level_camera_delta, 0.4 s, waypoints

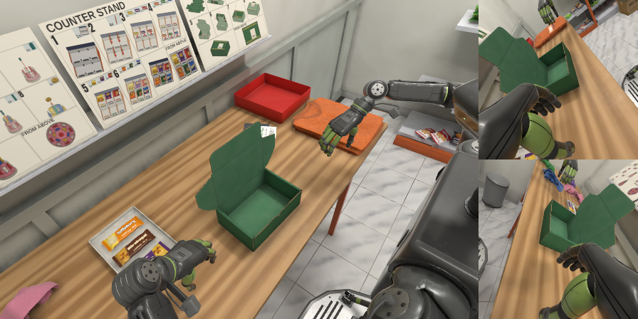R 311 673 727, -10 99 -5, -87 -11 -49, 80, tips 15 -1 124, 21 94 125, 4 94 125, -13 95 122, -28 96 107. L -134 669 295, 5 100 8, -52 9 -85, 60, tips 15 -10 125, 21 -84 125, 4 -84 125, -13 -85 122, -27 -87 109. Base. Camera 816, -4 70 72, 100 6 0

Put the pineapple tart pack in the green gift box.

R494500498500500500499t500500500m500499500r500499500 L494504498500500499499t500500500i500501500m500500500r500500500l500501500 B538555401
